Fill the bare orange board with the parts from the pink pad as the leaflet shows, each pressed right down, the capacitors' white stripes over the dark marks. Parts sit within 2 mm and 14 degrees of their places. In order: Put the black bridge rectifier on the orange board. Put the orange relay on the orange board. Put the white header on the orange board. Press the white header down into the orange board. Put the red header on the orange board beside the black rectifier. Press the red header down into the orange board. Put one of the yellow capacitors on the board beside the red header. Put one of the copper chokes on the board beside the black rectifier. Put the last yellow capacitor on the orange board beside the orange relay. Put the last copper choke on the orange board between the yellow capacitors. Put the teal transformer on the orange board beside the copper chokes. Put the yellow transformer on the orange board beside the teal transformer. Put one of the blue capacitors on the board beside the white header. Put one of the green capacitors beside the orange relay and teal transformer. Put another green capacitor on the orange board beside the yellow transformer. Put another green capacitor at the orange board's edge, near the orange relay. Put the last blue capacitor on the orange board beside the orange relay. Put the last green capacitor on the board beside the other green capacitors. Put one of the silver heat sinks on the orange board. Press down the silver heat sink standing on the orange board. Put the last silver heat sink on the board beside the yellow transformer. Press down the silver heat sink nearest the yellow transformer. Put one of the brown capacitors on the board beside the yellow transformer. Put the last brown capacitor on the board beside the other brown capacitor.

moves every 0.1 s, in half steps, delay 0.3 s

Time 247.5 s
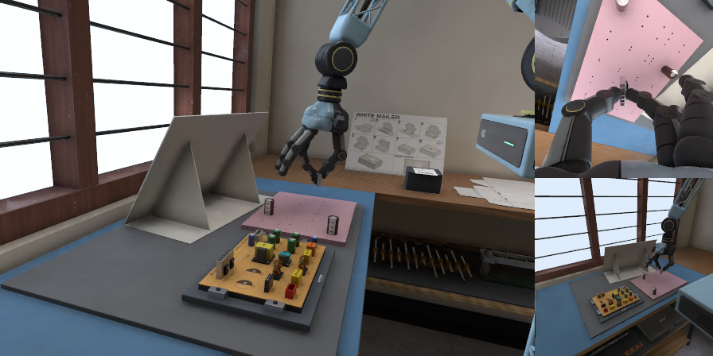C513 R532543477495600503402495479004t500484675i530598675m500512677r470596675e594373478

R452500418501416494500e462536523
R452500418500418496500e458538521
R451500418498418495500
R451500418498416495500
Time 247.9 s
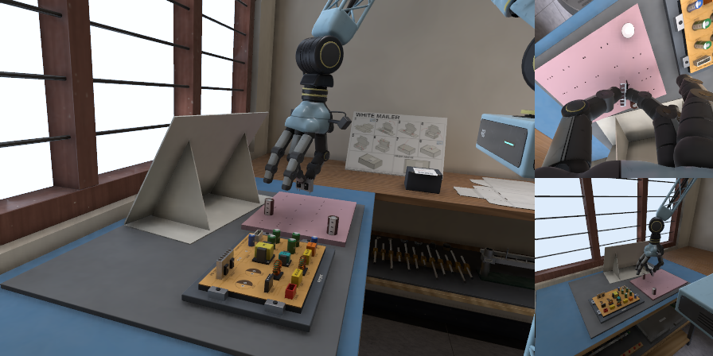C513 R523543460498600501431500427004t500484675i530595677m500512677r470595676e587378482

R451502418497416497500
R452500418497416497500
R452500418495418496500e443558517
R451500418495418496500e441564516
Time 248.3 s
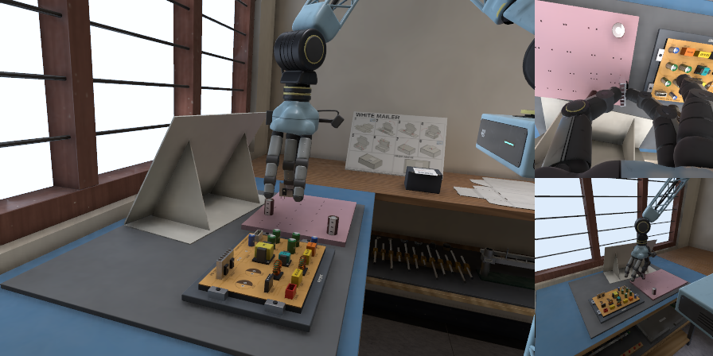C513 R513543444502600501484501401004t500484675i530594677m500512677r470595676e577386486

R452502418493416497500
R452508418493416497500
R452516418494418498500
R454532421494420498500e426580485
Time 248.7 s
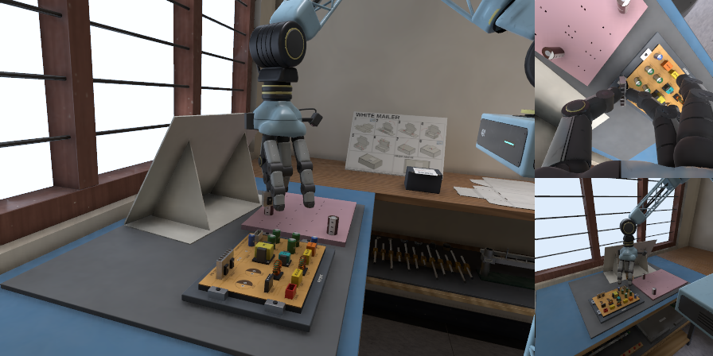C513 R503544427505600499542497409004t500484675i530594677m500512677r470595676e565398488

R458542425492424499500e429586487
R467550444494442499500e440576487
R479548463496462500500
R490538483497482501500
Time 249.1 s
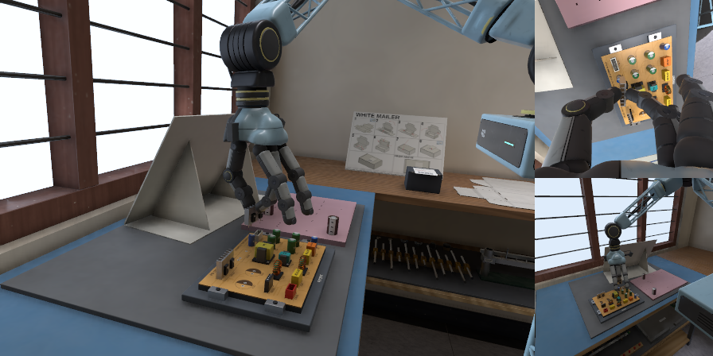C513 R494548411509600499585492447004t500484675i530594677m500512677r470595676e551412487

R496524494
hold
R502502501
hold
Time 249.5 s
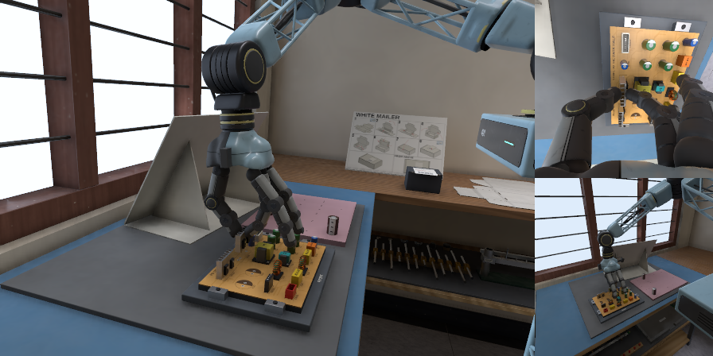C513 R490557404510600498595490470004t500484675i530594677m500512677r470595676e541425484

hold
hold
R499502497500504500500
R500504496500506500500
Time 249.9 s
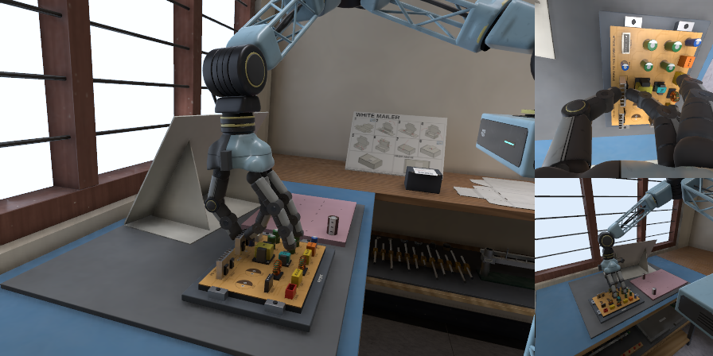C513 R490557404509600498595491469004t500484675i530594677m500512677r470595676e541426484

R500506496
R499506497500502500500
R498506499
R500508500
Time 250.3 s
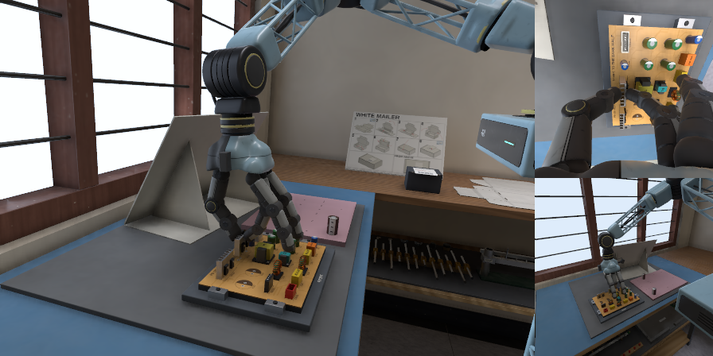C513 R490558403509600497594491467004t500484675i530594677m500512677r470595676e541426484

hold
hold
hold
Rt500506498m500491496
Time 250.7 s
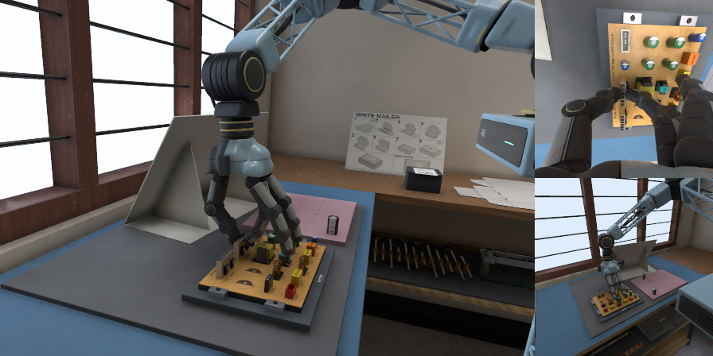C513 R490560403509600497594490466004t500484675i530594677m500512677r470595676e540426483

Rt500502499m500497499
Rt500499500m500501500
hold
Rt500499500
Rt500499500m500501500
Rt500498500m500502500
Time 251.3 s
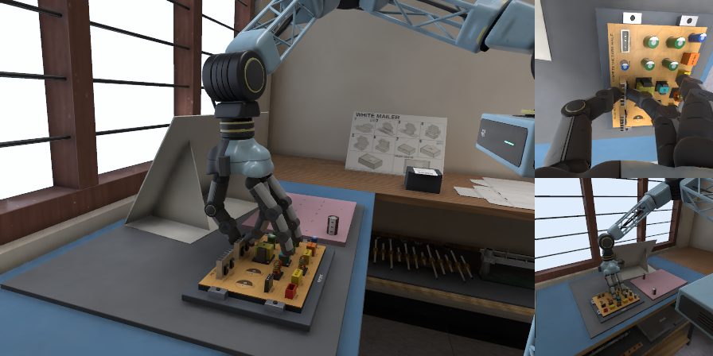C513 R490560403509600497594491466007t500483675i530594677m500513678r470595676e540427483

Rt500498500
Ri500504498m500502500r500504498
Ri500516491m500503500r500516492
R500498500i500519489r500517491
R500488500i500519488r500516490
R501478498t500499500i500515490r500512491
R505472498i500511491r500512491
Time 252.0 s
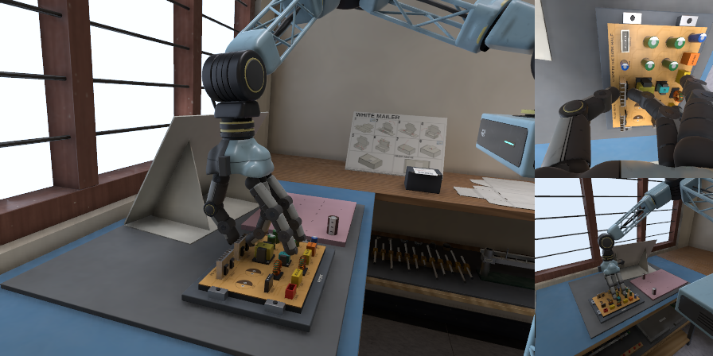C513 R490560403509600497594491466013t500480675i530603672m500517678r470605672e540427483

R511474496501498498500i500507494r500509493
R521484492499496497500e507494503
R528496490499496497500r500502498e503500503
R523504492499496497500i500501499e501504503
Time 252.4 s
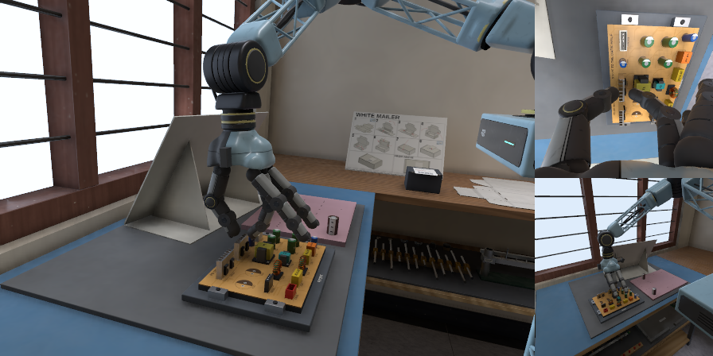C513 R490555403509600497594491466015t500480675i530621660m500518678r470621660e541424483

R512506497r500502498e498504499
R505514498e496510500
R502520501
R500522500t500500501
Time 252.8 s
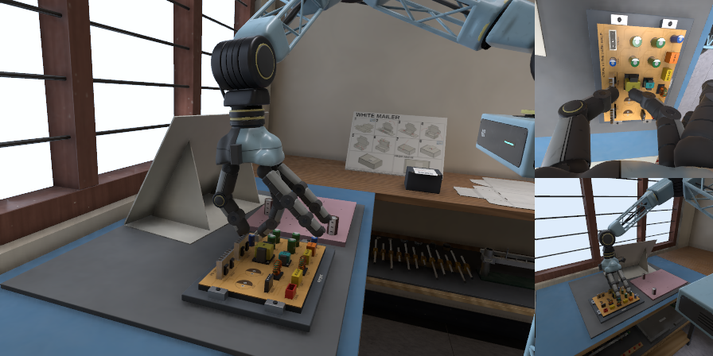C513 R495555401511599497594489469015t500479675i530624657m500518678r470622660e542423484

R503526499t500498502
hold
R505522498t500494503
Rt500493504
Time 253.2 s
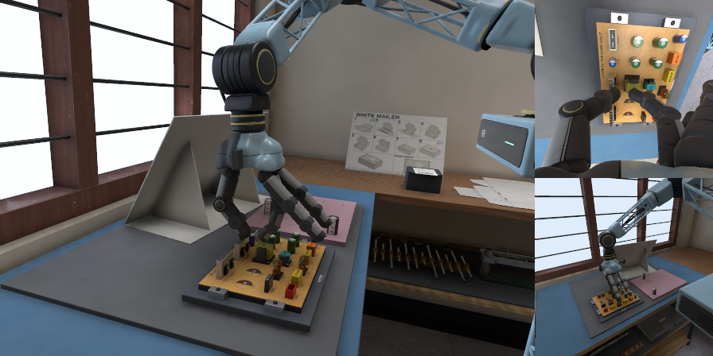C513 R494556401510599497595490469012t500483674i530624657m500518678r470623659e542424484

hold
Rt500491505
R505512498
R505496498t500490505
R505482498t500490505
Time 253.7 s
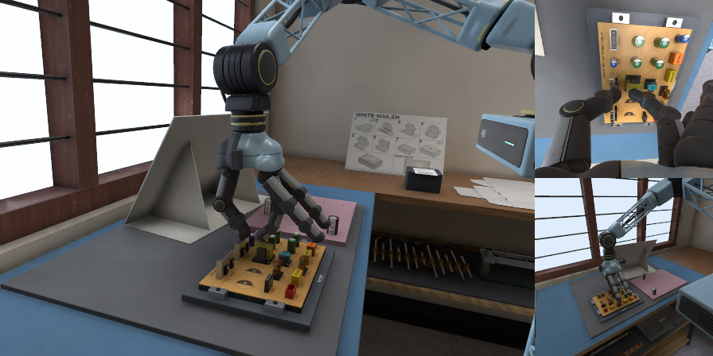C513 R494556401509600497595491469011t500484673i530624657m500518678r470623659e542424483

R503474499t500491504
R500468509501504498500t500499500
R501468527501510498500t500504498e524480519
R506474557502522501500t500503497m500503500e540476535
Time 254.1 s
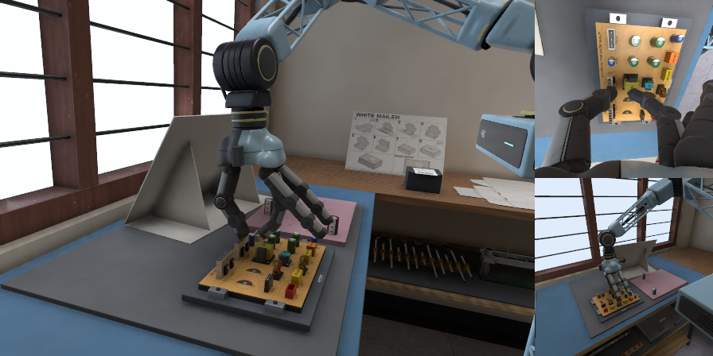C513 R495554401510599497595489469020t500475678i530624657m500518678r470623659e543422483

R511488590502536501500t500498498m500506501e556472548
R515496611503546503500t500494499m500509501e567468553
R515500622501552503500m500507500
R515498626501554503500
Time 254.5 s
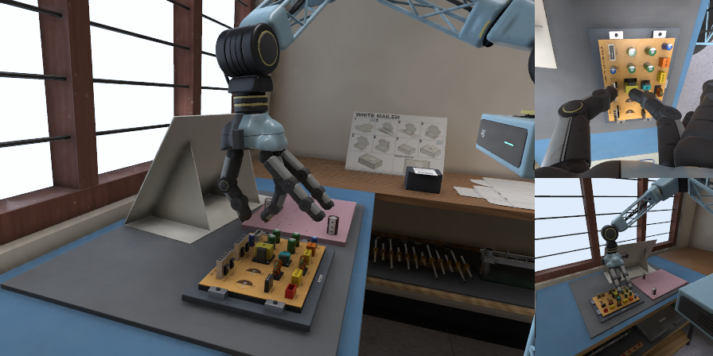C513 R496549406510599497592489462019t500476677i530624657m500519678r470623659e547418487

R516500629502554501500e573472547
R517504627502552501500e570478544
R515510626502552501500e566486539
R515520626501552503500e558492536
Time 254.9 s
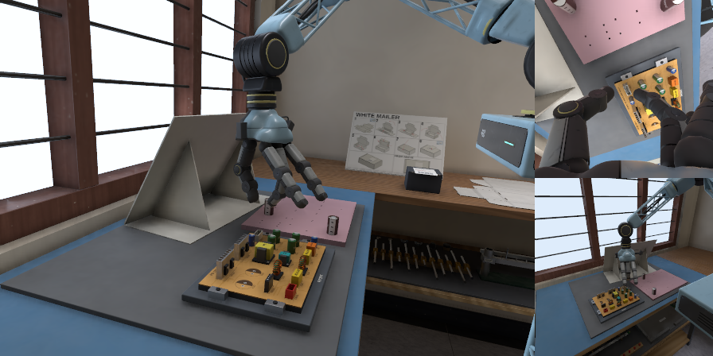C513 R499548433507600495570492429033t500471676i530624657m500527678r470623659e562411497

R515530622501550503500e548502534
R512534603502542501500e537508531
R509528574502530501500
R505516539502518501500
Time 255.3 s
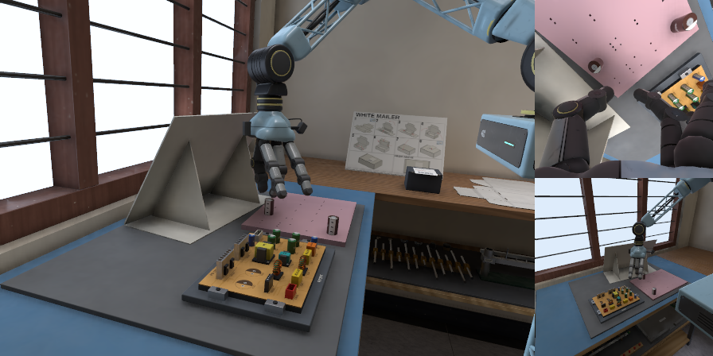C513 R501550456504600494544493410033t500471676i530624657m500527678r470623659e576408506

hold
R501500503
hold
hold
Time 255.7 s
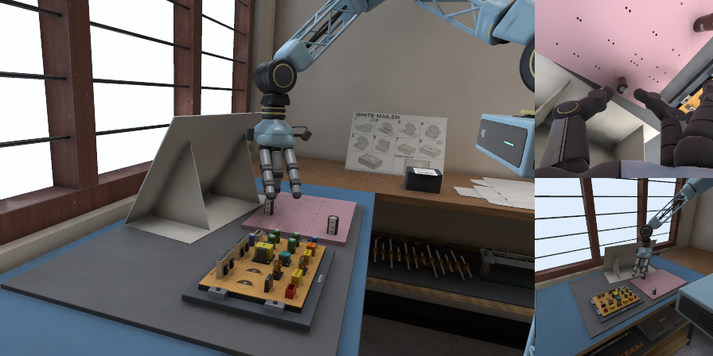C513 R503556472502600493521493403033t500471676i530624657m500527678r470623659e581410511

R498500499
hold
R499504497
R502514496
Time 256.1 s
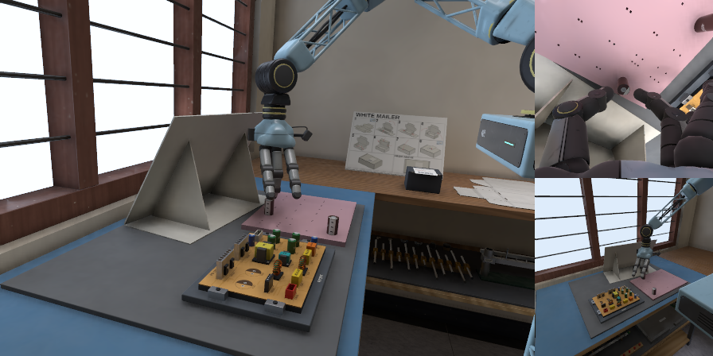C513 R503556473502600494521494402033t500471676i530624657m500527678r470623659e582409511

R499522497
R500526500
R500522500
R501516498
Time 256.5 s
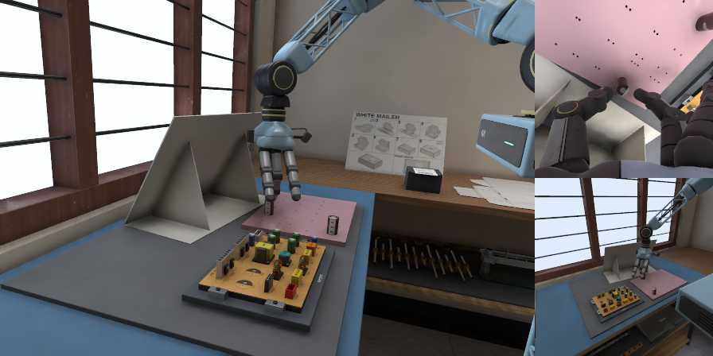C513 R503558472502600494521494402033t500471676i530624657m500527678r470623659e581410511

Rt500504500m500497500r500502498
R500502500t500506500m500495500
hold
Rt500506500m500495500
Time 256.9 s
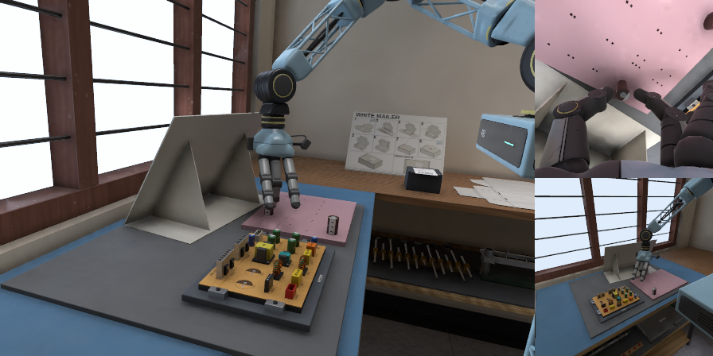C513 R503562472502600494521494402033t500471676i530624657m500527678r470623659e578413511

Rm500495500
R500500500t500505498i500499501m500493498r500502498
Rt500514494i500495505m500479491r500499501
Rt500520491i500493506m500470486r500495504
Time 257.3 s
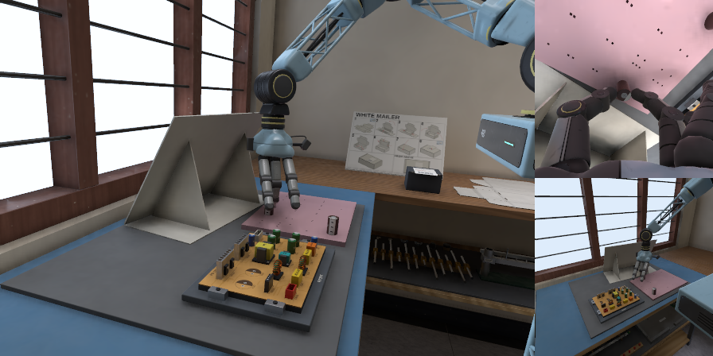C513 R503562472502600494521494402022t500477676i530624657m500522678r470622659e578413511

R500498500t500518492i500493506m500474488r500492506
R500494500t500518493i500492506m500473489r500491507
R500484500i500492506m500473488r500492506
R500474500i500492506m500472488r500492505
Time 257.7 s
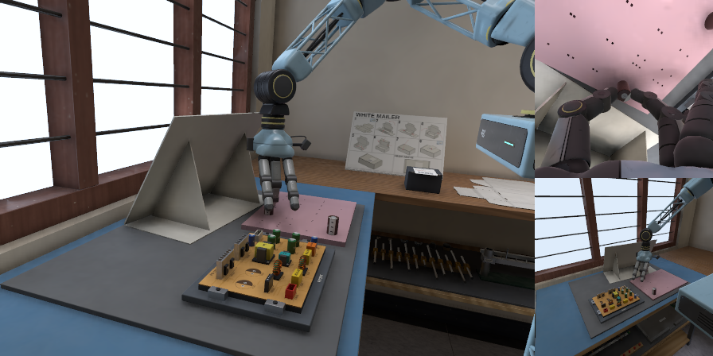C513 R503562472502600494521494402018t500479675i530619662m500521677r470618662e578413511

R501458494500506500500i500492505r500495503e519476495
R498440484500516500500i500492505r500496502
R497434466501536498500m500473488r500494503
R496446444502556496500i500494503
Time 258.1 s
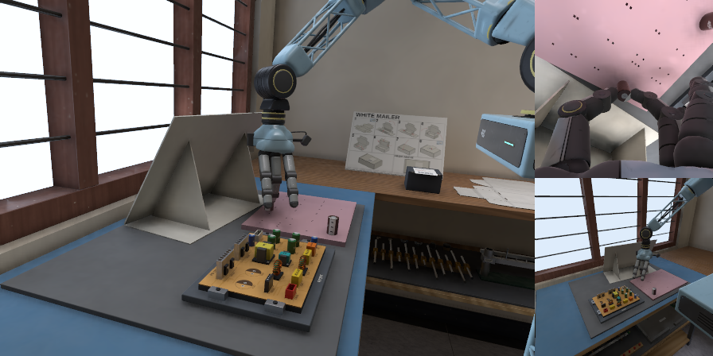C513 R503558472502600494521494402018t500479675i530610668m500521677r470608670e579411510

R493468430504572495500r500494503
R492486427504576495500i500496502r500494503e456454424
R492496427503576497500i500495502r500494503e454462426
R493500430503576499500e457466423
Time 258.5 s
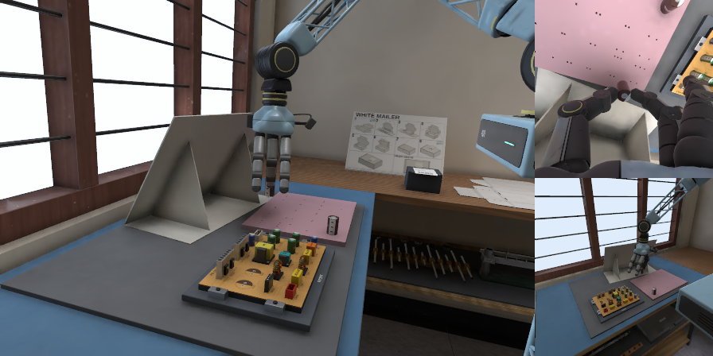C513 R502547464501600495491495401018t500479675i530602673m500521677r470602673e581401503

R492498427503576499500e456466416
R494500423503578499500i500497501r500498500e459468413
R492498423503578499500e459470408
R494500423504580500500e464474406
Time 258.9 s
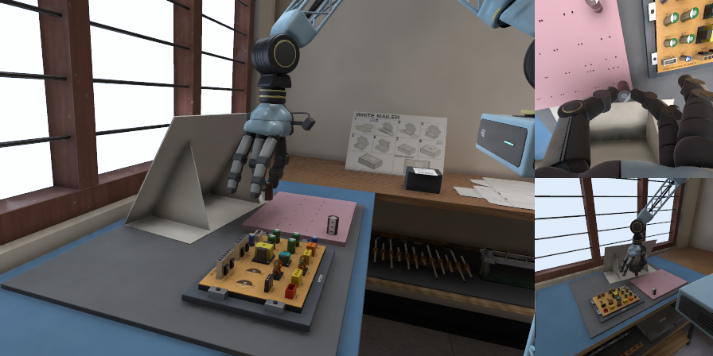C513 R501546449501600497440498420018t500479675i530597675m500521677r470596676e572392487

R494498423504580500500e466476407
R494498423502580501500
R491498424502580501500
R491500424504580502500
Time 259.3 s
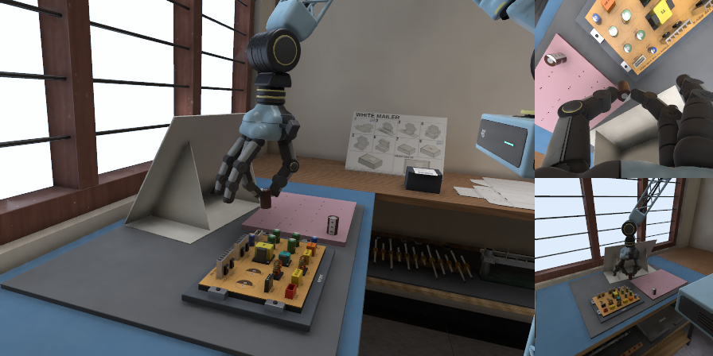C513 R500546434500600500407500464018t500479675i530594676m500521677r470594676e563385468

R492500423504580502500
R494498423503578503500
R494498423503578503500e490490408
R493502425503578503500e490496408
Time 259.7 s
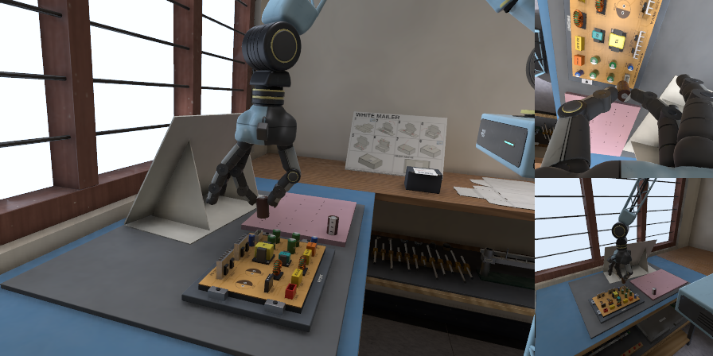C513 R498546418500600502402500520018t500479675i530594676m500521677r470594676e558382449

R493508425502578505500e490500408
R494514428502576505500e488504406
R494522428502574505500e484512406
R493530436502566505500e482520411
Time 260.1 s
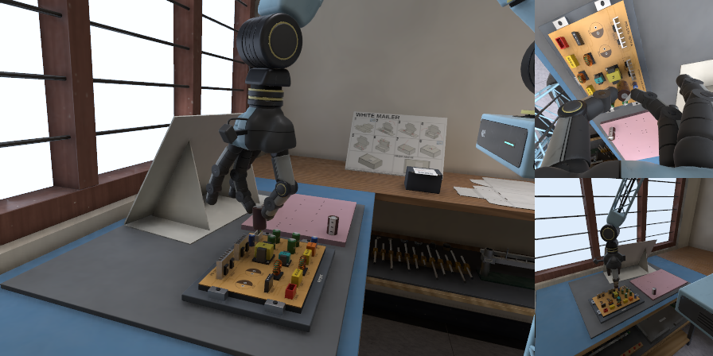C513 R497546405500600504423498564018t500479675i530594676m500521677r470594676e555380430

R495536452503550503500e482524431
R497532471501530503500
R500524489
R501512498
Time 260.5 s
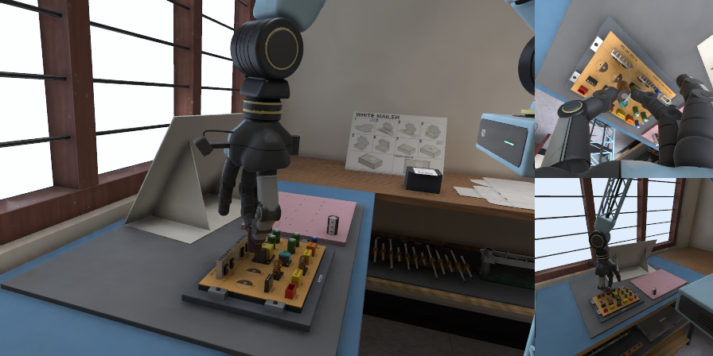C513 R495551389499600506470494595018t500479675i530594676m500521677r470594676e552382411

hold
R500500500500500500500
hold
hold
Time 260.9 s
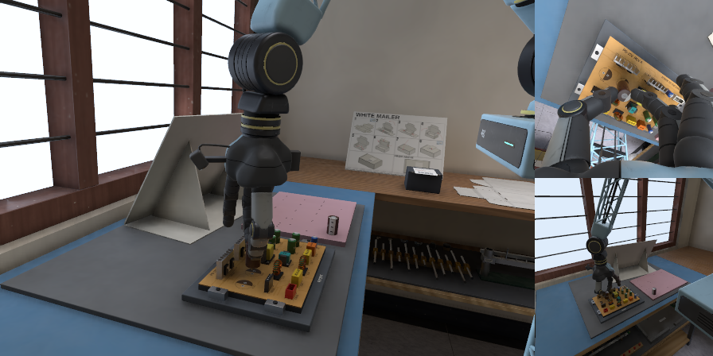C513 R495556387499600506479494597018t500479675i530594676m500521677r470594676e549386405

R501502498504500502500
R501506498506500501500
R502506496506500501500
R499504502
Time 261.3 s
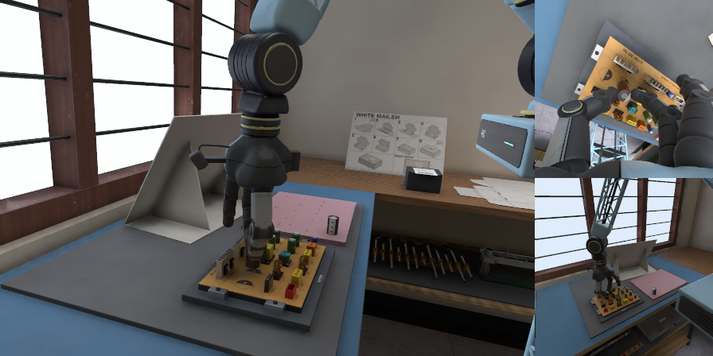C513 R495556387499600506479493598018t500479675i530594676m500521677r470594676e549386405

hold
R502500501
hold
hold
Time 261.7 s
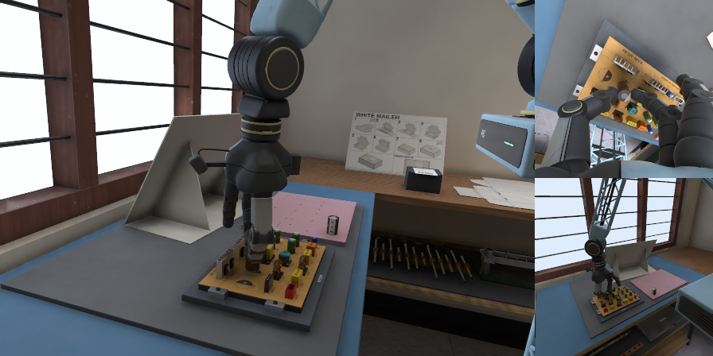C513 R495557386499600510479490597018t500479675i530594676m500521677r470594676e549387401

hold
R500500500498500499500
R502500501499498497500
R501502503
R502504501
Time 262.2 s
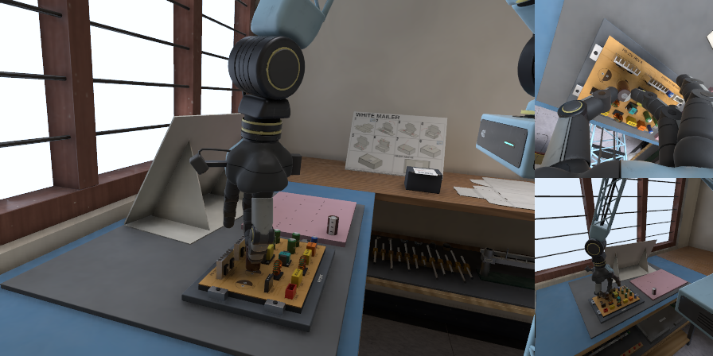C513 R495557387499600510479490597018t500479675i530594676m500521677r470594676e549387401

R502508501
R502512501
R500514500
R500516500
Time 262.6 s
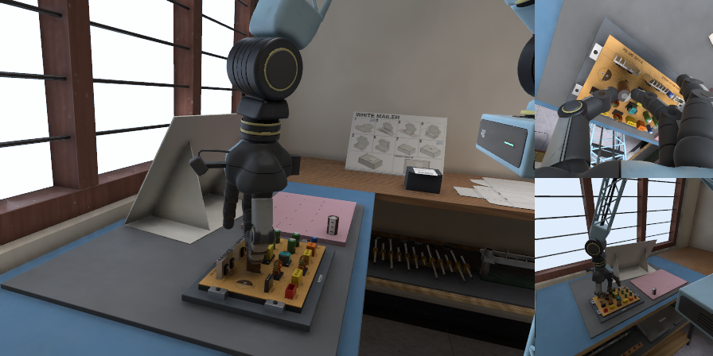C513 R495557387500600509478491597018t500479675i530594676m500521677r470594676e548387402

R500518500m500471488
R502518501
Rt500519493m500470487
Rt500519492
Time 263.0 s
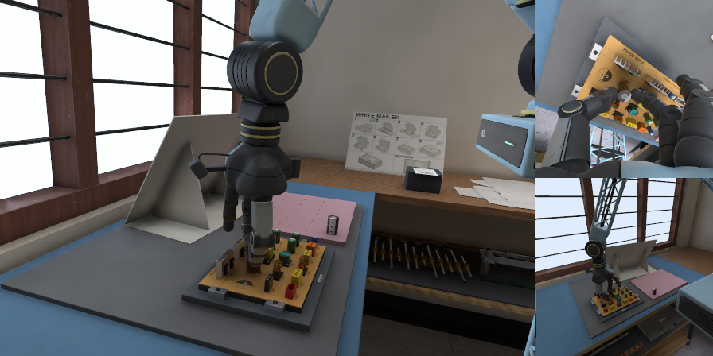C513 R495558387500600509478491597018t500479675i530594676m500520677r470594676e547388401

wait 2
R500506500
R500502500t500515494m500476490
Rt500505498m500491497
Rt500499500m500499500
Rm500501500
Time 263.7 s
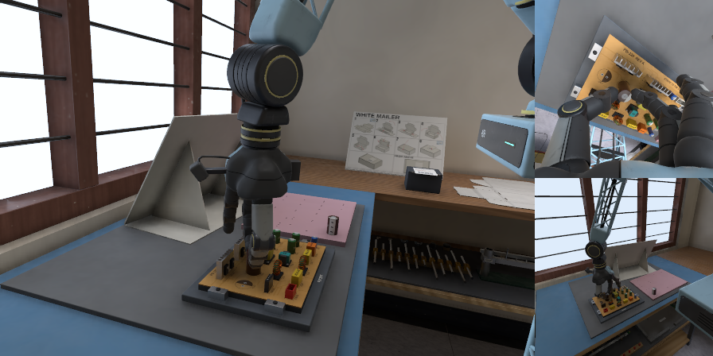C513 R496559387500600509478491597018t500479675i530594676m500521677r470594676e547388401

Rt500499500
hold
Rt500497500i500502499m500502500r500502499
Rt500493500i500511494m500505500r500511495
Rt500492500i500520489m500506500r500520489
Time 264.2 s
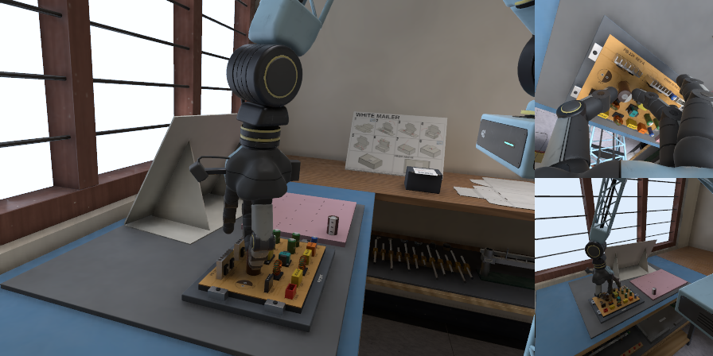C513 R496559387500600509478491597022t500478675i530594676m500523677r470594676e547389401

Rt500494501i500520488m500504501
R500498500t500498501i500514491m500500501r500515490
R500488500i500511492r500511492
R503472503498502499500i500509493r500510493
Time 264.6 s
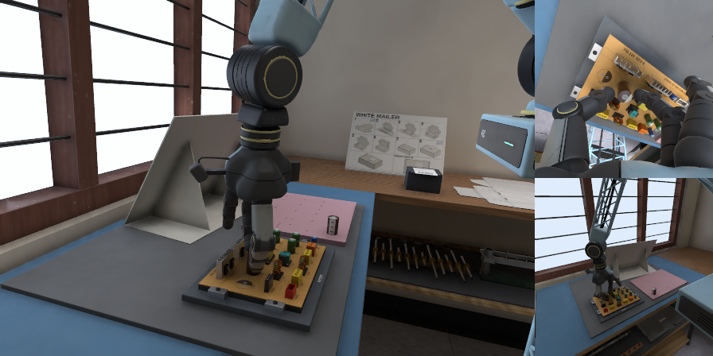C513 R496560387500600509478491597033t500471675i530608669m500528677r470608669e547389401

R511452516497510501500r500506495
R523438532499524502500
R543444558499544502500r500502498
R562460579497562501500i500501499e552452536
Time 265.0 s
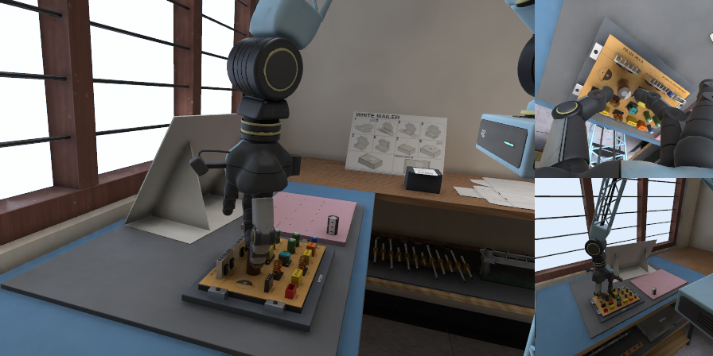C513 R496556387500600509479491597034t500470676i530622659m500527678r470623658e548387402

R573482599497576501500e543460541
R577494605497580501500e534470537
R579504604497580501500
R577512603498580499500
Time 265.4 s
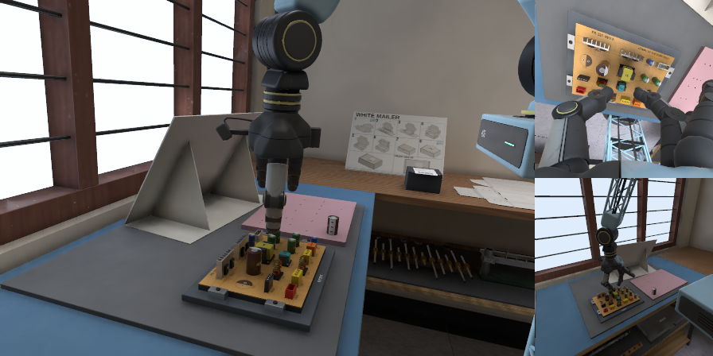C513 R505546400501600507513493599034t500470676i530624657m500527678r470622659e559377407

R578522606500580500500
R577532603501580498500
R575538598501578498500
R569536593501572498500
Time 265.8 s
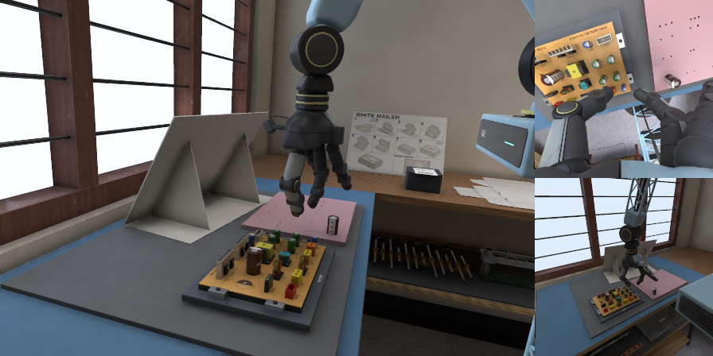C513 R521547421503600504565495576034t500470676i530625657m500527678r470623659e565372415

R553526573501556498500
R537516546501536498500
R516508522503516499500
hold
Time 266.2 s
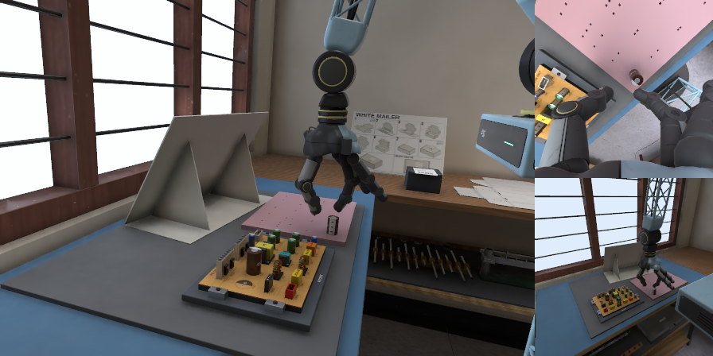C513 R536554440506600502595494532034t500470676i530625657m500527678r470623659e562374425

R502500501
hold
R500500500500500500500
hold
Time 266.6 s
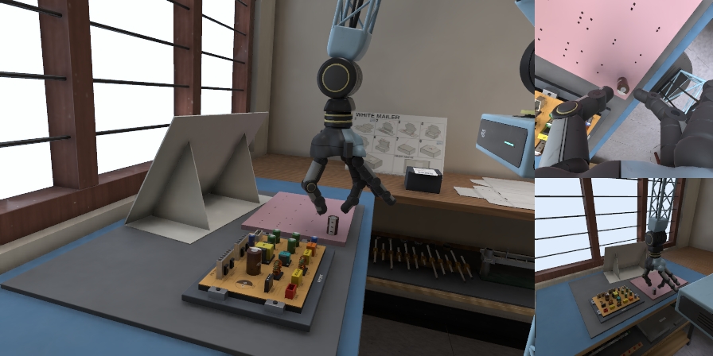C513 R539556444506600502598494521034t500470676i530625657m500527678r470623659e561375429

hold
R501508498
R501518498
R500526500
R499526502
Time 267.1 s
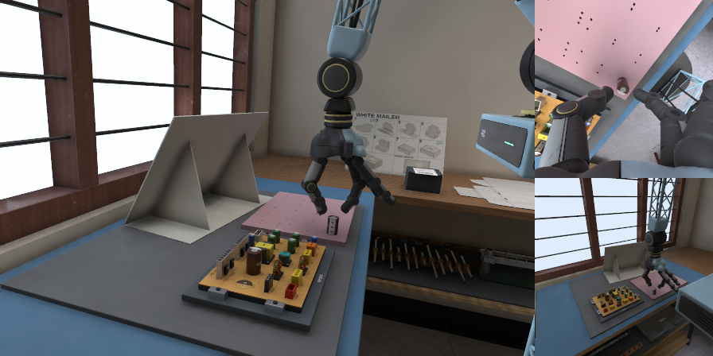C513 R539556445506600502598493521034t500470676i530625657m500527678r470623659e561375429

R500518500
R500510500t500502500m500497500r500502498
R500504500t500505500m500494500
R500502500t500505500
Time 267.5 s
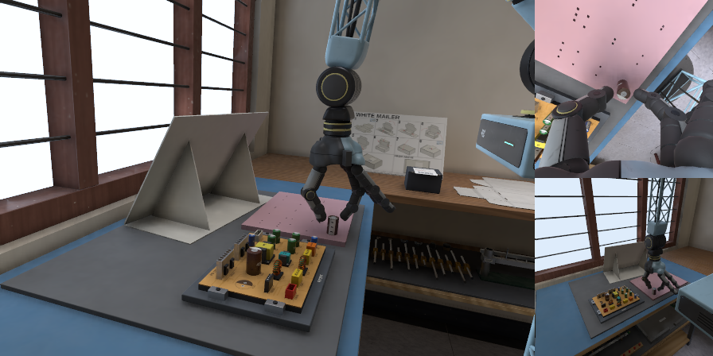C513 R539561444506600502598493521034t500470676i530625657m500527678r470623659e557378430

Rt500505500m500494500r500502498
Rt500505500
Rt500505498i500499501m500492497r500502498
Rt500512495i500493506m500480491r500499501
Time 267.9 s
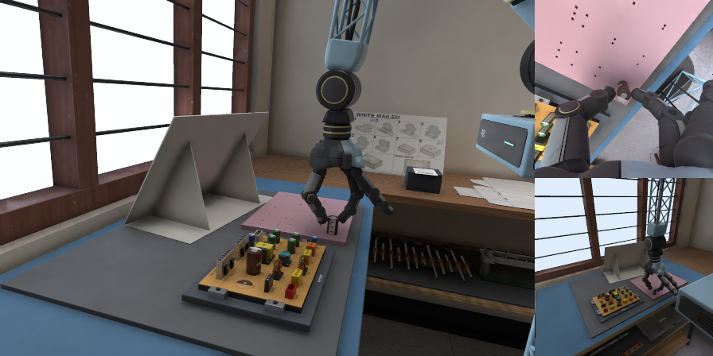C513 R539562444506600502598493521024t500474676i530625657m500522678r470622659e556379431

Rt500516493m500474488r500495504
Rt500514494i500492506m500477490r500492506
R500496500t500516494i500492506m500475489r500491507
R500490500t500517494i500492506m500473488r500492506
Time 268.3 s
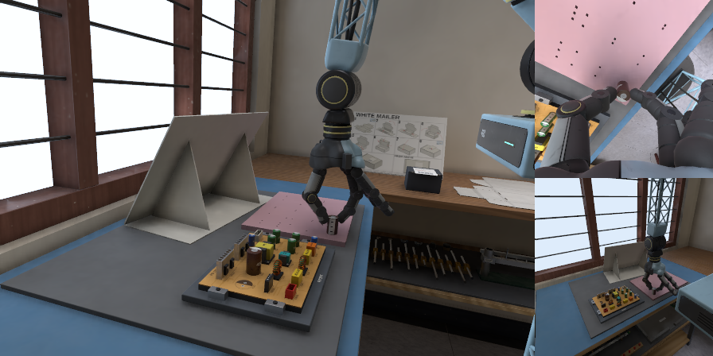C513 R539562444506600502598493521019t500477675i530621660m500519677r470621661e556379431

R500478500i500492505m500472488r500492505e521484502
R500466500t500517493i500492505m500472487r500496502e531474498
R496446494498490499500t500518493i500492505r500497502e548462486
R489430480498476499500i500492505r500494503e566452474
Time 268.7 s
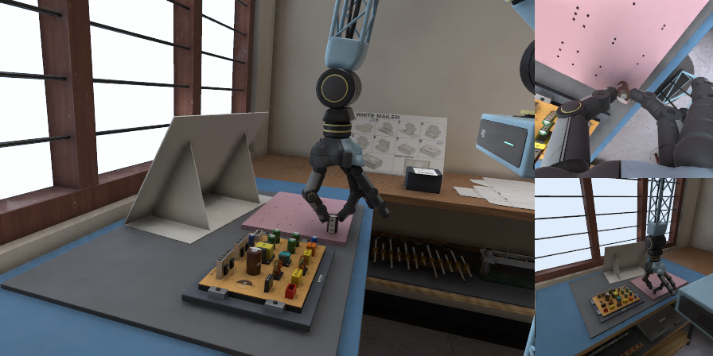C513 R539561444506600502598494521018t500478675i530612667m500519677r470611668e556379430

R477420462497452501500i500492505e575448473
R468420449496434500500t500517493i500494503m500472488r500496502
R460436441496422500500r500496502
R456458440496418500500
